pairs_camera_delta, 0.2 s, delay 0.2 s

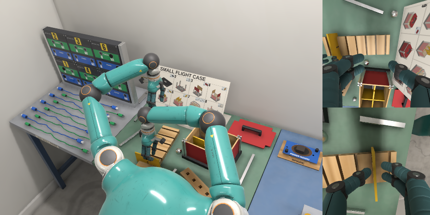R -45 220 1329, 8 81 59, -46 55 -70, 18, tips 0 -18 145, 12 17 147, -12 17 147. L -15 -22 1380, 12 75 65, 53 -60 60, 44, tips 0 31 145, 12 -30 147, -12 -30 147. Base. Camera 1124, -12 -75 -65

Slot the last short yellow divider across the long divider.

R: position x=+3 y=+10 z=+11 rotation rx=+0.1 ry=+0.1 rz=+0.1 grip=+1 thumb thumb_x=+0 thumb_y=+0 thumb_z=+0 index index_x=+0 index_y=+0 index_z=+0 middle middle_x=+0 middle_y=+0 middle_z=+0 | L: grip=+1 thumb thumb_x=+0 thumb_y=+0 thumb_z=+0 index index_x=+0 index_y=+0 index_z=+0 middle middle_x=+0 middle_y=+0 middle_z=+0
